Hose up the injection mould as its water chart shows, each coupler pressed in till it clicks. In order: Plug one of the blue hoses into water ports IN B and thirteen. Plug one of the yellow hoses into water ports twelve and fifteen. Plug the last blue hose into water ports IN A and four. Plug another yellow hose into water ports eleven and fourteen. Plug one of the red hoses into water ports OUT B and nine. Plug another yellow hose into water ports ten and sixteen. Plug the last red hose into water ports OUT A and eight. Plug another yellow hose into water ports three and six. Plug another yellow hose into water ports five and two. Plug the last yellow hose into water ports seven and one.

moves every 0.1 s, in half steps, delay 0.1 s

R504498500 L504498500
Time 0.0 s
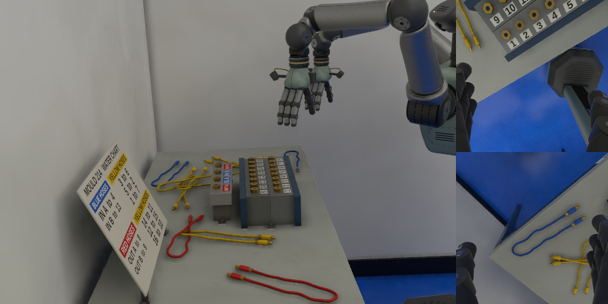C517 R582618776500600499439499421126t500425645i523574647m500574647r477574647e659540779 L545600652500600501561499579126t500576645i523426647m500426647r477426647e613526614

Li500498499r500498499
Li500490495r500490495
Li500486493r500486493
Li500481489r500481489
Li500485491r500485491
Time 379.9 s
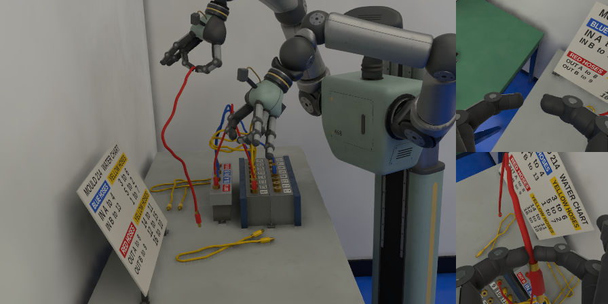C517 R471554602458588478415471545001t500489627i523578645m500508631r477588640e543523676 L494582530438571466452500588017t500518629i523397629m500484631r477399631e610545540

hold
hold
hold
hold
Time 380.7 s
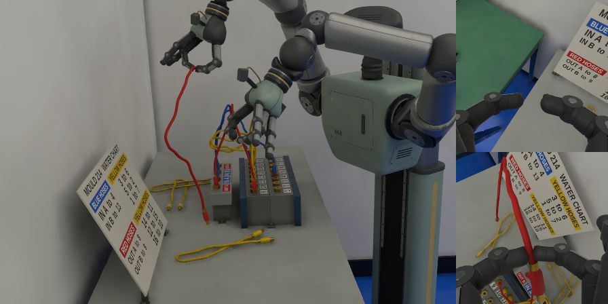C517 R471554602458588478415471544001t500489627i523578645m500508631r477588640e543523676 L494582530438571466452500588017t500518629i523397629m500484631r477399631e610545540

hold
hold
hold
hold
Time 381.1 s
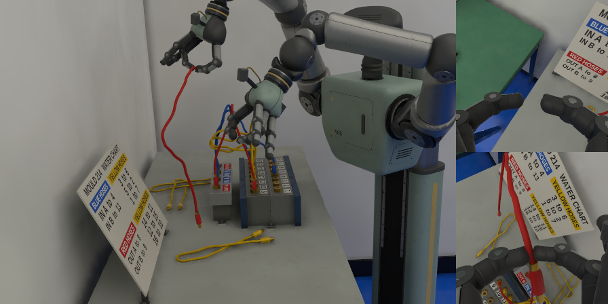C517 R471554602458588478415471545001t500489627i523578645m500508631r477588640e543523676 L494582530438571466452500588017t500518629i523397629m500484631r477399631e610545540

R516492501494508496500 L515498479
R534486501488520494500 L528496457
R550478496484528493500e520492501 L532496453
R556476496482534491500e528492499 L526496461
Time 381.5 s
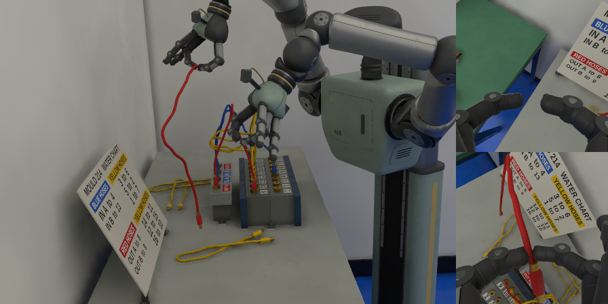C517 R474553602459588477418475551001t500489627i523578645m500508631r477588640e544522677 L497582525438571466452500588017t500518629i523397629m500484631r477399631e614546538

R556476498482536491500e532492499 L515498479
R554480500482534491500e530494497
R550480498482532491500e528496495
R546480498484530491500e528496493
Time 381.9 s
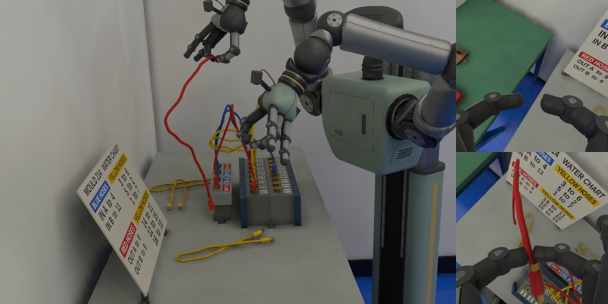C517 R486548600459588476433488573001t500489627i523578645m500508631r477588640e551520678 L501582519438571466452500588017t500518629i523397629m500484631r477399631e617548536

R536484499488522492500e522496493
R528488501492516494500e516498495
R514494501m500473478
R504498504
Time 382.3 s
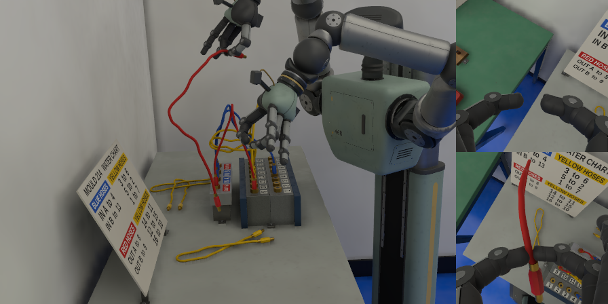C517 R494545599460588476447499585001t500489627i523578645m500508631r477588640e556519678 L501582520438571466452500588017t500518629i523397629m500484631r477399631e617548536

hold
hold
hold
hold
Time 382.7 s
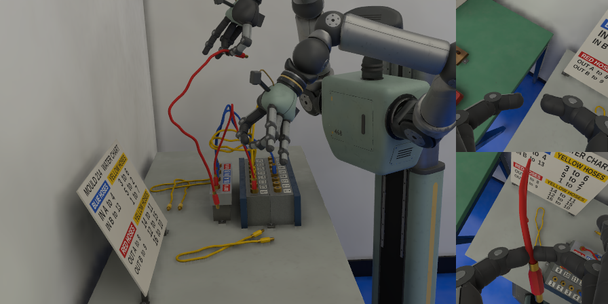C517 R494545599460588476447500585001t500489627i523578645m500508631r477588640e556519678 L500582520438571466452500588017t500518629i523397629m500484631r477399631e617548536

L502496504
hold
hold
hold
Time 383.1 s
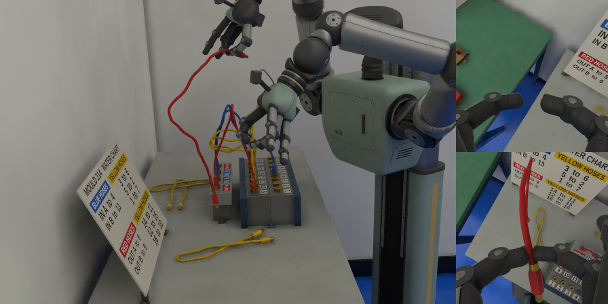C517 R494545599460588476447500585001t500489627i523578645m500508631r477588640e556519678 L501582520438571466452500588017t500518629i523397629m500484631r477399631e617548536

hold
L502496504
hold
hold
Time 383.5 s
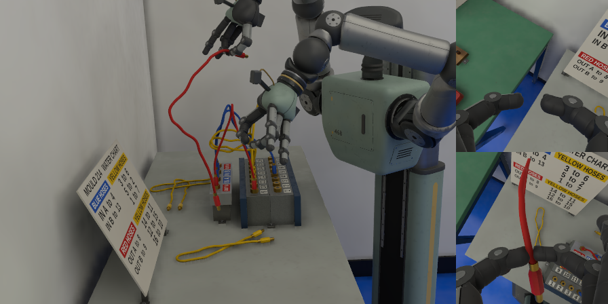C517 R494545599460588476447500585001t500489627i523578645m500508631r477588640e556519678 L501582520438571466452500588017t500518629i523397629m500484631r477399631e617548536

hold
hold
B500502499
B500503499
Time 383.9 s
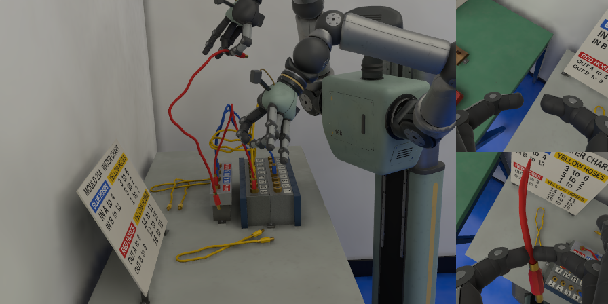C517 R494545599460588476447500585001t500489627i523578645m500508631r477588640e556519678 L501582520438571466452500588017t500518629i523397629m500484631r477399631e617548536

B499504498
B499505498
B500506497
B500507497
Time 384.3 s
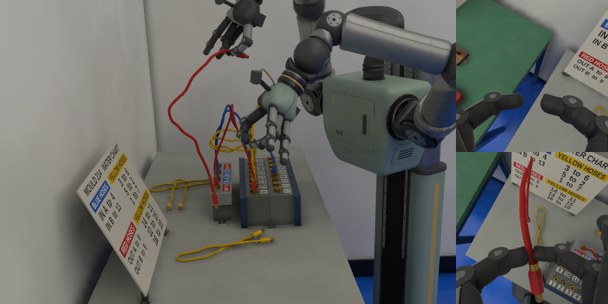C517 R495545598460588476448500585001t500489627i523578645m500508631r477588640e557519676 L501582519438571467453500588017t500518629i523397629m500484631r477399631e617548535

R500498504498502500500 B499507497
B499508496
B499509496
B499510496
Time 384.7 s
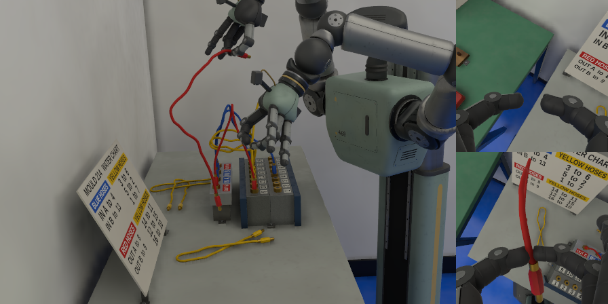C517 R496545597460588476449500586001t500489627i523578645m500508630r477588640e559519675 L501582518437571467454500589017t500518629i523397629m500484631r477399631e617548532

B499510496
B499510495
B499511495
B499511495
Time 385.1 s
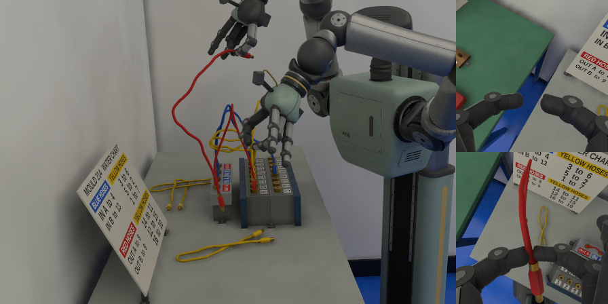C517 R498545595459588477451500587001t500489627i523578645m500508631r477588640e561519672 L502582515437571468455500589017t500518629i523397629m500484631r477399631e618548529

B499511495
B499510495
B499510496
L500498504 B499510496
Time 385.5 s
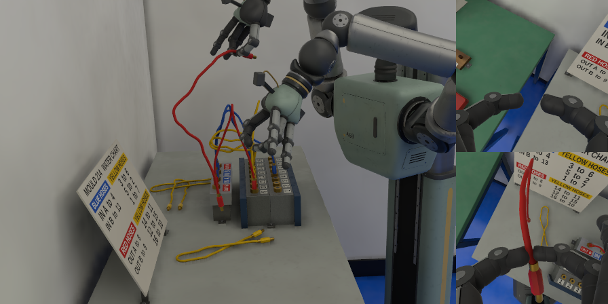C517 R499545593459588477452500588001t500489627i523578645m500508631r477588640e564519669 L502582513436571469456500590017t500518629i523397629m500484631r477399631e619548525

B500509496
B500508496
B499508496
B499507497
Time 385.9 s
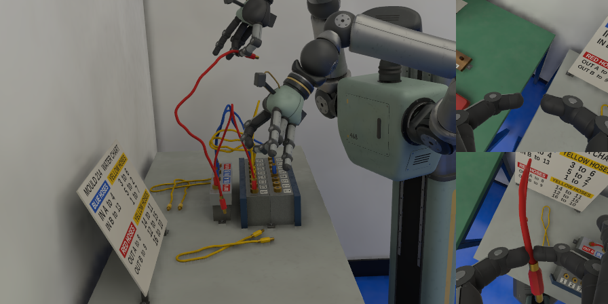C517 R500545591459588478453500588001t500489627i523578645m500508631r477588640e566519666 L502582511436571470457500590017t500518629i523397629m500484631r477399631e619548521

B499506497
B500505498
B500504498
B500503499
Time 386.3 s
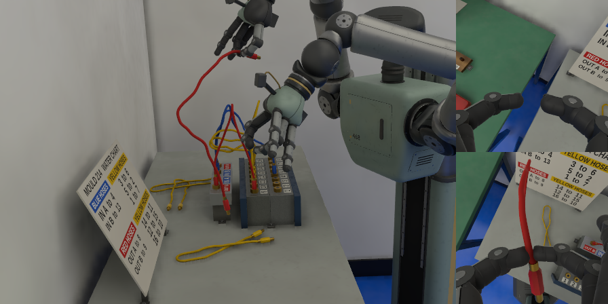C517 R501545590459588478454500589001t500489627i523578645m500508631r477588640e568519664 L502582510436571470458500591017t500518629i523397629m500484631r477399631e619548519

hold
hold
B500501499
B500502499
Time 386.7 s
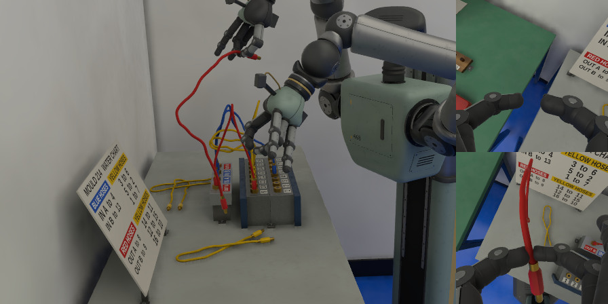C517 R501545589459588478454500589001t500489627i523578645m500508630r477588640e568519663 L502582509436571471458500591017t500518629i523397629m500484631r477399631e619548518

B499503499
B499504498
B500505497
B500506497
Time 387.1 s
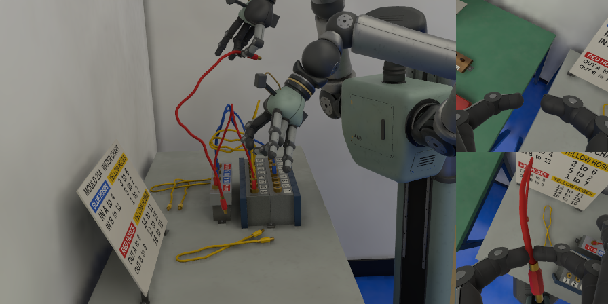C517 R502545589458588478454500589001t500489627i523578645m500508631r477588640e569519663 L502582509436571471459500591017t500518629i523397629m500484631r477399631e619548517

B499507497
B499508497
B499509496
B499510496
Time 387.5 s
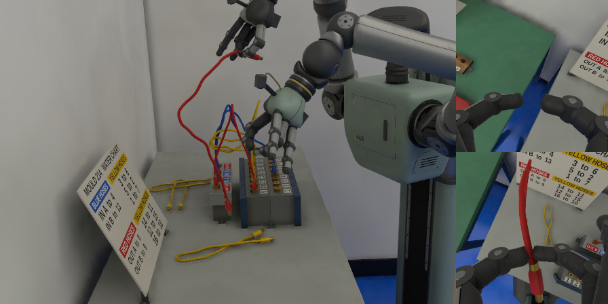C517 R503545587458588479455500589001t500489627i523578645m500508631r477588640e571519661 L502582508435571471459500591017t500518629i523397629m500484631r477399631e620548515

B499510496
B499510496
B499510495
B499510495
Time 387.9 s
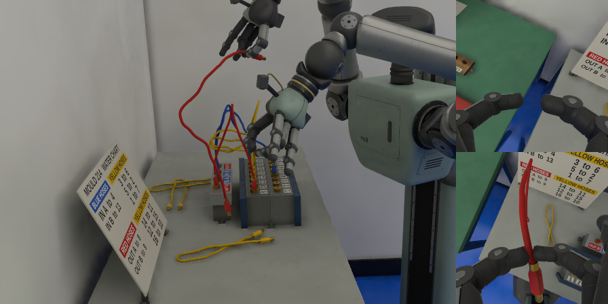C517 R504545585458588479456500590001t500489627i523578645m500508631r477588640e573519657 L503582505435571472461500592017t500518629i523397629m500484631r477399631e620548511

B499510495
B499511495
B499511495
B500510496
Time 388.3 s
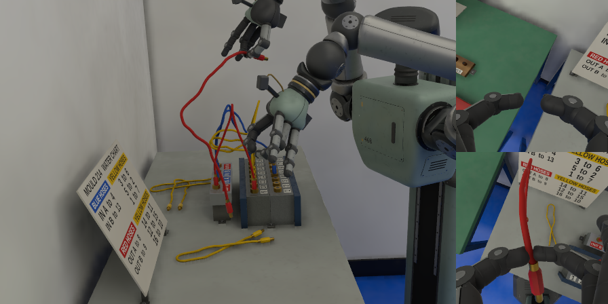C517 R505545583458588480458500591001t500489627i523578645m500508631r477588640e575519654 L503582503434571473462500592017t500518629i523397629m500484631r477399631e620548507

B500509496
B499508496
B499507497
B499506497
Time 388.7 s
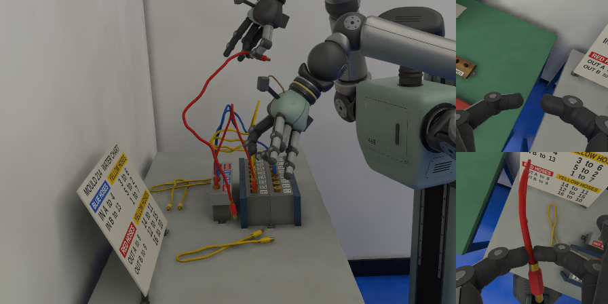C517 R506545581457588481459500591001t500489627i523578645m500508631r477588640e577519651 L503582501434571474463500593017t500518629i523397629m500484631r477399631e620548504

B499506497
B500505498
B500504499
hold
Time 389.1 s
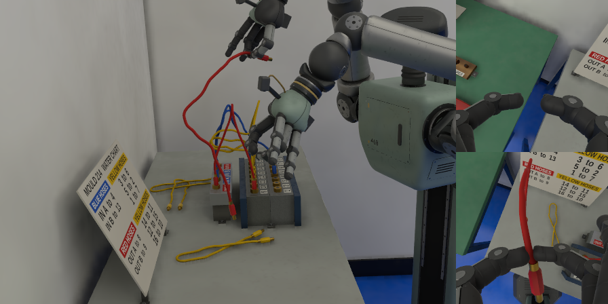C517 R507545580457588481459500591001t500489627i523578645m500508631r477588640e579519650 L503581500434571475464500593017t500518629i523397629m500484631r477399631e620548501

hold
B500501499
hold
B500502499
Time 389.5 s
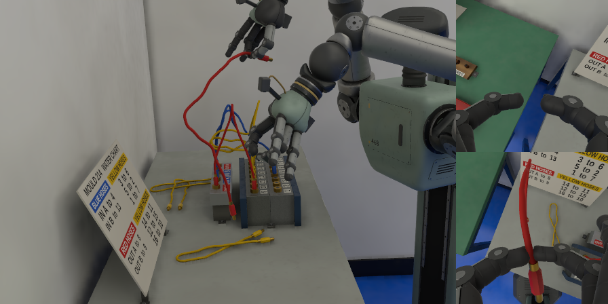C517 R507545579457588481460500591001t500489627i523578645m500508631r477588640e579519649 L503582500434571475464500593017t500518629i523397629m500484631r477399631e621548501

B500503499
B499505498
B499505498
B500506497
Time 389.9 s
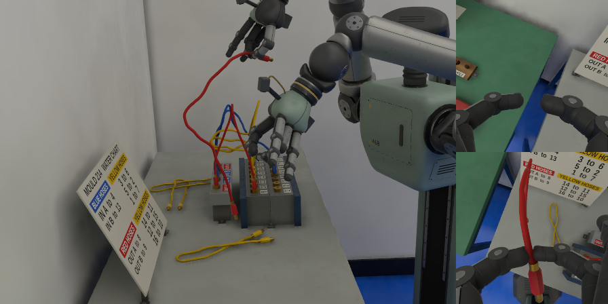C517 R508545578457588481460500592001t500489627i523578645m500508631r477588640e580519648 L503582499434571475464500593017t500518629i523397629m500484631r477399631e621548500

B500507497
B499508496
B499509496
B499509496
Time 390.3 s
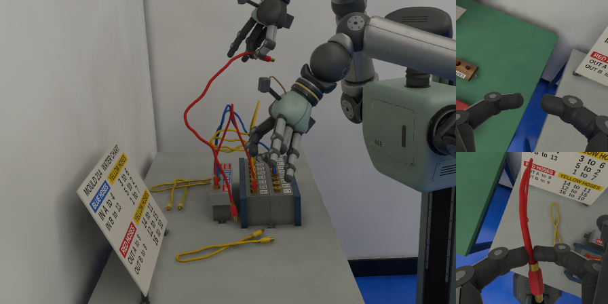C517 R508545577457588481461500592001t500489627i523578645m500508631r477588640e581519646 L503582498434571476465500594017t500518629i523397629m500484631r477399631e621548497

B499509496
B499510495
B499511495
B499511495
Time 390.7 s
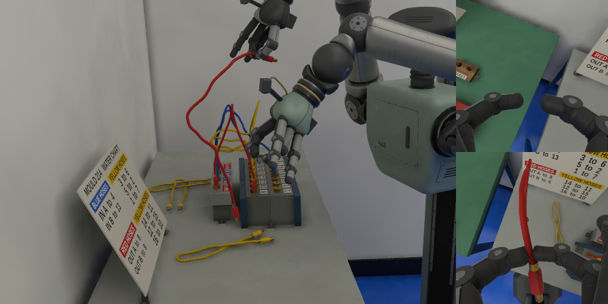C517 R510545575457588482462500593001t500489627i523578645m500508631r477588640e583519643 L503582496433571476467500594017t500518629i523397629m500484631r477399631e621548494

B499510496
B499510496
B499511495
R502498504 B499511495
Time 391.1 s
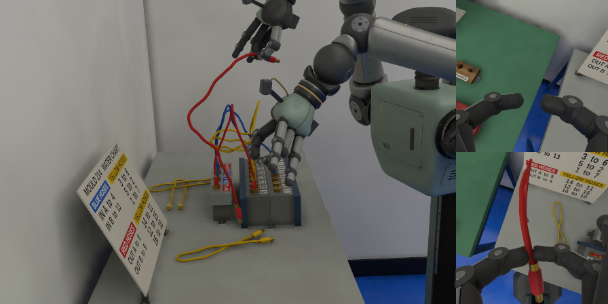C517 R511545572456588483463500593001t500489627i523578645m500508631r477588640e585519639 L504582493433571477468500595017t500518629i523397629m500484631r477399631e621548490

B499510495
B499509496
B500509496
B500508496
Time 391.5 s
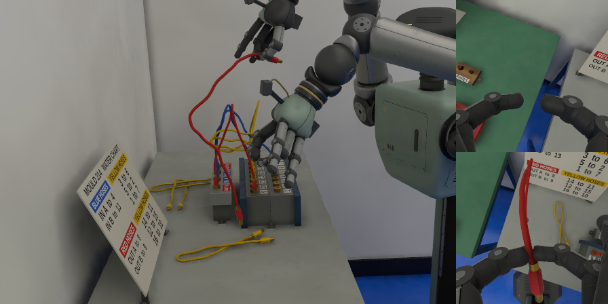C517 R512545570456588483465500594001t500489627i523578645m500508631r477588640e587519636 L504582491433571478469500595017t500518629i523397629m500484631r477399631e621548486

B499507497
B499507497
B499506497
B500505498
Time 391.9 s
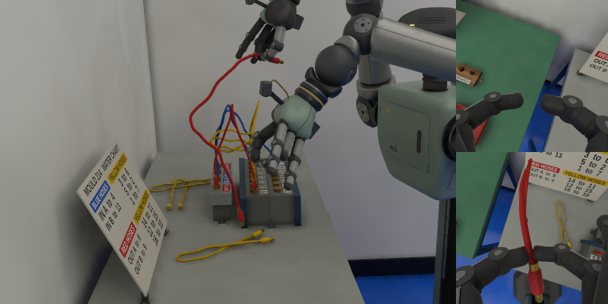C517 R513545568456588484466500594001t500489627i523578645m500508631r477588640e589519634 L503582489432571479470500595017t500518629i523397629m500484631r477399631e621548483

B500504499
B500503498
B499502499
hold
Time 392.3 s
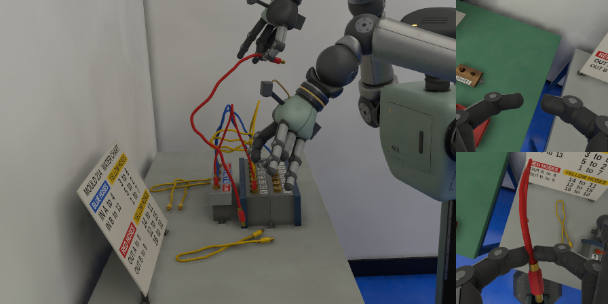C517 R513545567456588484466500594001t500489627i523578645m500508631r477588640e590519632 L503582488432571480471500596017t500518629i523397629m500484631r477399631e620548481

hold
B500501499
B500503498
B500504498
